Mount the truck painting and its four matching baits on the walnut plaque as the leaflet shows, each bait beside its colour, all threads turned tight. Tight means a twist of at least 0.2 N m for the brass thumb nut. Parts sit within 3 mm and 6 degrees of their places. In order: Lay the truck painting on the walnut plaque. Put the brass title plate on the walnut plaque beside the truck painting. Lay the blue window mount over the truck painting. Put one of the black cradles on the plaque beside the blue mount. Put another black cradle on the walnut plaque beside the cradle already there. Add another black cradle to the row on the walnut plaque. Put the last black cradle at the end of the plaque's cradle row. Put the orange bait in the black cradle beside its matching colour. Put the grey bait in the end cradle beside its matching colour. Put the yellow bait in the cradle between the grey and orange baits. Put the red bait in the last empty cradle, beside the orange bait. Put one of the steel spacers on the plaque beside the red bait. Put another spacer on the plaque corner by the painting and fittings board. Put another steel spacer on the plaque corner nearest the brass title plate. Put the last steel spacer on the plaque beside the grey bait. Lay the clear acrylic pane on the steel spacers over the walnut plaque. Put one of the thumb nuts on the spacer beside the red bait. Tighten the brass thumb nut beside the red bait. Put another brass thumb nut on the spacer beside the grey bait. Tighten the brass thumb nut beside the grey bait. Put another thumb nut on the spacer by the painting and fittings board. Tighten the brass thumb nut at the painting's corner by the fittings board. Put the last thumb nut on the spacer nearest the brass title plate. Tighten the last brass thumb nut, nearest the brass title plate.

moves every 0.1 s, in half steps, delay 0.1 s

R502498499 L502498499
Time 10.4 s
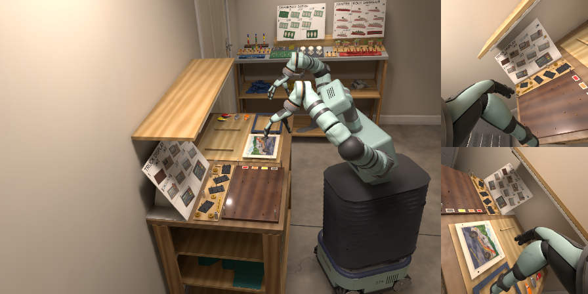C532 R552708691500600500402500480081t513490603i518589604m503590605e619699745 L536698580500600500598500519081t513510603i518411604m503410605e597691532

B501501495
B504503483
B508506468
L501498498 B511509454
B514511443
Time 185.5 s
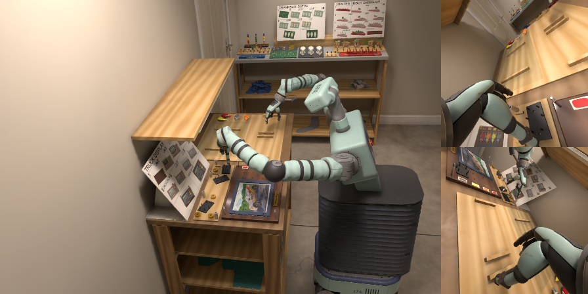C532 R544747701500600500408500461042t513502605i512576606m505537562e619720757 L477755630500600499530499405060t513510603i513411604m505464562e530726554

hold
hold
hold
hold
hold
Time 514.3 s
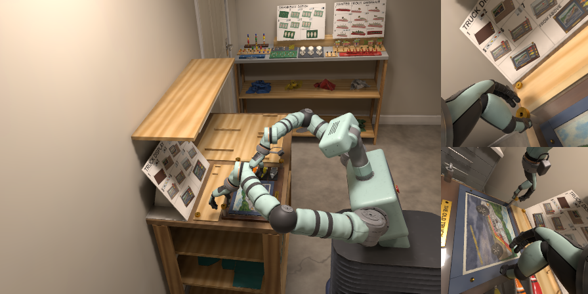C532 R511758590500600500412500453035t513516604i520563605m505564605e580723656 L471757541500600500600500497036t515488605i520440605m506439605e527716472

Rt503498501m500499501 L551500481t496491499e511478468
L535498508t499497499e504490499
Ri499500501 L505498533t501500500e493504533
L503498547i500505499
Rm501501501 L508500544i500507499
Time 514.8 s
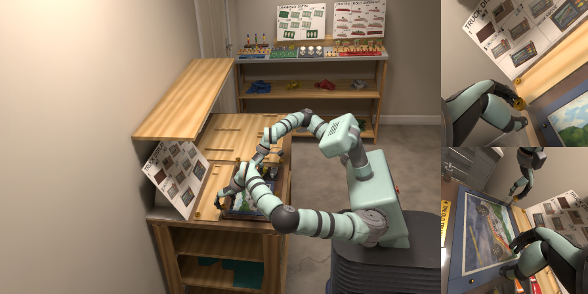C532 R511758590500600501412500453034t512515605i520561605m505562605e580723656 L477757544500600500600500498033t512481604i520436605m505435606e528713473

Ri500502500 L479498521m500504499
Rt504500500m501502501 L451498498i500501500m500507498
R502516501i500502500 L466500482i500499501
L496500476m500501500
R502518499 L497500472
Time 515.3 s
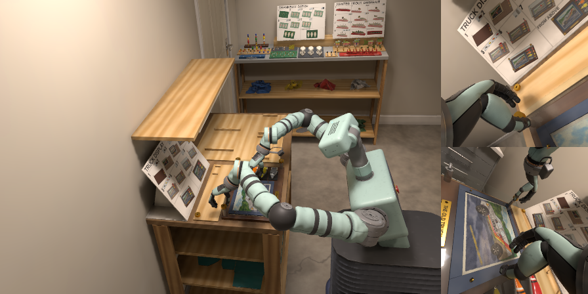C532 R511758591500600500412500453034t513516604i520563605m506563605e581723656 L472757544500600500600500497033t516485605i520440606m505440605e527715475

R501518498 L492500471t495496499m500499500
L520500474t495493499
Rt503498500 L551500481t496491499
L536498506t499497499
Rt503499501 L505498533t501500500
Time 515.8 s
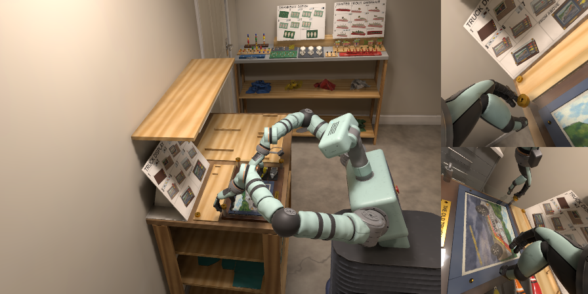C532 R511758590499600501412500453035t513515604i520562605m505562605e581724656 L477757539499600500600501498030t511480604i519435606m505439605e529714469

Rt503499501m500502501 L503498547t501502500i501505499
L509498542i501506498
Ri500503501 L479498521i501505498
Rm500503501 L449500498i500501500m501508499
L466500482i500499501m500504500
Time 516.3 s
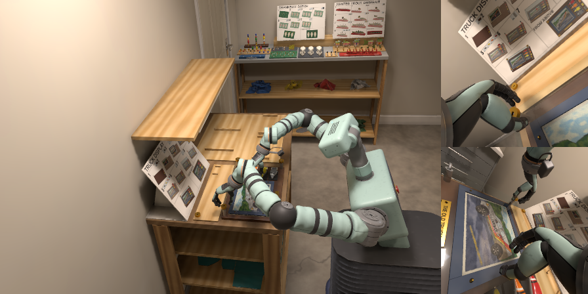C532 R511758590500600500412500453034t513516604i520563605m505563605e580723656 L472757546500600499600500497030t512482604i520441604m505439605e527716477

L496500476m500501500
R501516498 L497500472t498497500
L492500471t496496500m500499500
L520500472t496494500
L549500481t497491499
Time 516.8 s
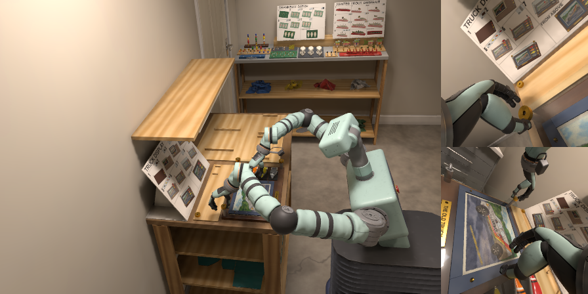C532 R511758590500600500412500453034t513516605i520563606m505563605e581724656 L473757540499600500600501497032t513484605i520440605m505440605e528716470

L534500505t499496499
R502516501t503498500 L506500531t501500500
Ri501503500 L504500545
L508498544i500506499
L481498524i500505499
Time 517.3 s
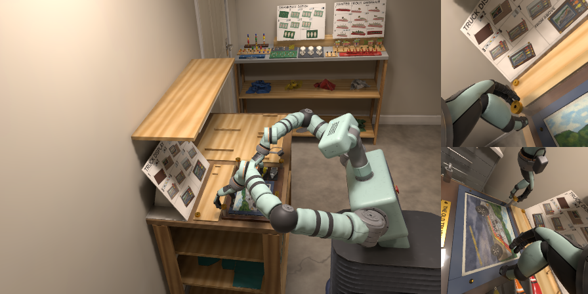C532 R511758590500600500412500453035t513515604i520562605m505563605e581723656 L477757546500600500600500498033t513481605i520439605m505434606e528714475

Ri501504500 L451498498i500501500m501507499
L466500482i500499500e498506499
R501518498 L497500474m500501500e504496480
L497500472t497497499e502502478
L492500471t495496499m500499500e499508483
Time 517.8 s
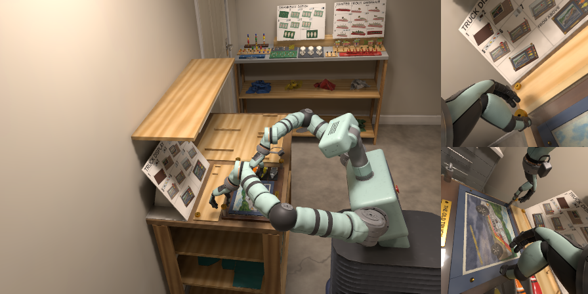C532 R511758590499600500412499453036t513516604i520565605m506564605e581723656 L472757543500600500600500497034t516487605i520440605m506440605e528715474

Rt501502500i500499500m500498500 L520502472m500499500
Rt501508499i499496500m500495499 L549502481t496491499
R502520501t501515498i499493500m500493499 L536498506t499497500
Ri499493499 L505496533t501500500
R499518502t501512498 L503498547i500505500
